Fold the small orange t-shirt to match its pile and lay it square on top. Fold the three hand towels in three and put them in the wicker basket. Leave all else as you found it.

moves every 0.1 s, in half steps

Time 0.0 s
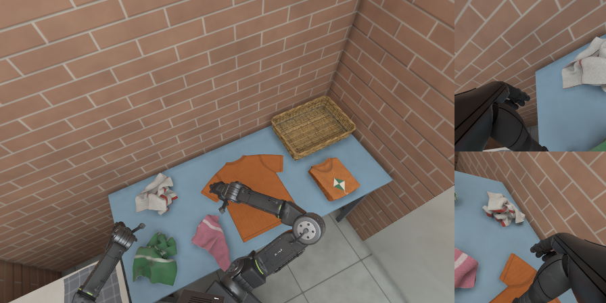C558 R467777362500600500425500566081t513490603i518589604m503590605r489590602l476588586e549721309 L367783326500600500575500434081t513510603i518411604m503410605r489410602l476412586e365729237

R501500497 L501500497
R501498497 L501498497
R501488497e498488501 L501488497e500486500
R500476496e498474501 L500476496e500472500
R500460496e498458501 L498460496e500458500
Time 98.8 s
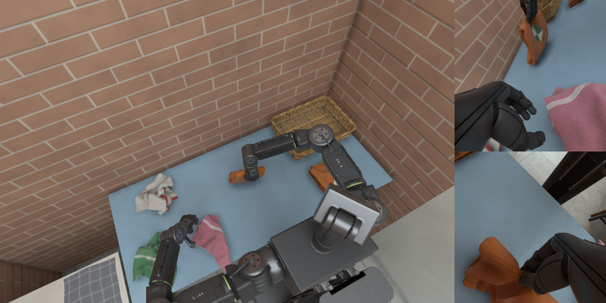C558 R505787397479585549533553422000t513532605i518543606m503540606r489538602l477540592e574717393 L436796333500600500465500406026t513480604i518442605m503441605r489441602l476440592e433722245

R513428499498516501500e511434495
R513440500497520499500
R514450502497522499500e508456494
R513460505497524499500e506460493
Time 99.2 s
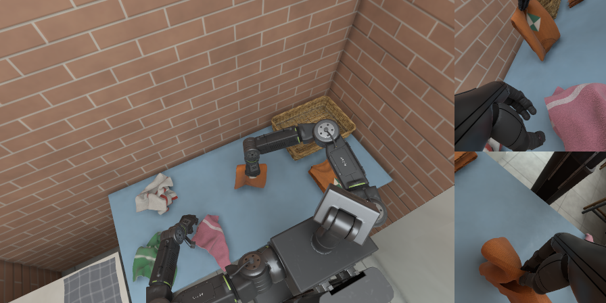C558 R508777397485585550524552418000t512532605i518543606m503540606r489538602l477540592e576707393 L436796333500600500465500406026t513480604i518442605m503441605r489441602l476440592e433722245

R513466505495526498500e508466494
R516472506493532499500e513484500
R519474509490536498500
R522478509488538499500
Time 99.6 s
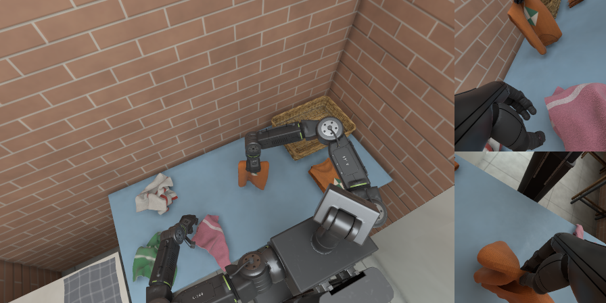C558 R510771398495588548508548413000t512532605i518543606m503540607r489538602l477540592e578703393 L436796333500600500465500406026t513480604i518442605m503441605r489441602l476440592e433722245

R523480511487540500500
R523482511485542501500
R526484512485544501500
R526484512486544502500
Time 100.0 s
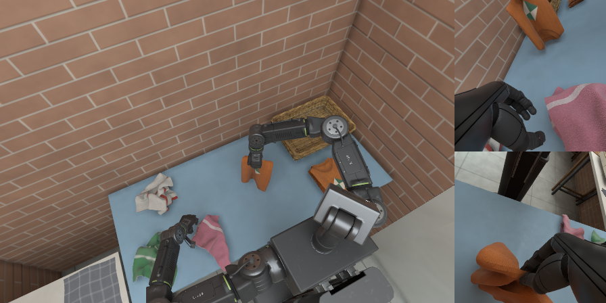C558 R514768400506591540486540410000t512532604i518543606m503540607r489538602l477540592e583703394 L436796333500600500465500406026t513480604i518442605m503441605r489441602l476440592e433722245

R526486512486542504500e531494505
R526488512488542503500
R525492510488540503500
R525492510488540503500
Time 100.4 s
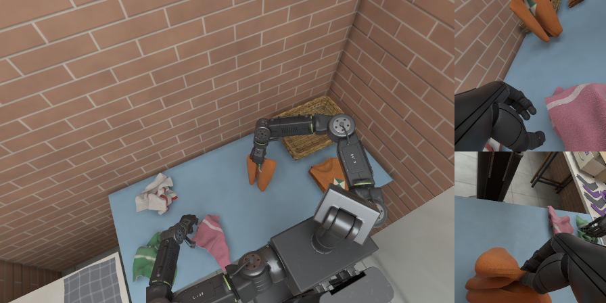C558 R518766402513594531463533413000t512533604i518543606m502541607r489538602l477540592e589703395 L436796333500600500465500406026t513480604i518442605m503441605r489441602l476440592e433722245

R523492511489538505500
R524492513492538506500
R526494512492538506500
R526494512492540506500e539494499
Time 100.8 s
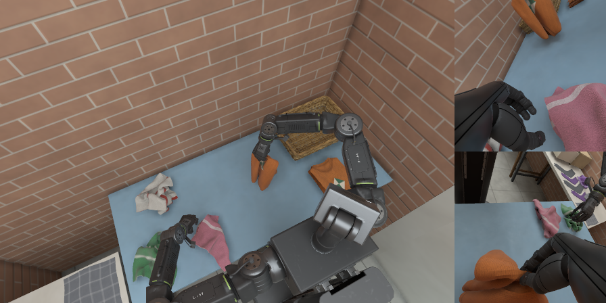C558 R522765404515596523444527422000t512533604i518543606m502541607r489538602l477540592e596703395 L436796333500600500465500406026t513480604i518442605m503441605r489441602l476440592e433722245

R526494512490540507500e541494498
R526494514493540508500e541494498
R526496514493538508500e543496497
R526498514493538508500
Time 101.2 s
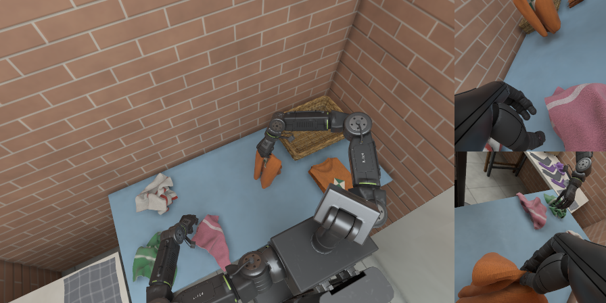C558 R526764406516598514426521436000t512533604i518543606m502541607r489538602l477540592e603703395 L436796333500600500465500406026t513480604i518442605m503441605r489441602l476440592e433722245

R526498514493538508500
R524498513493538508500
R521498512494534507500
R518500509496528506500
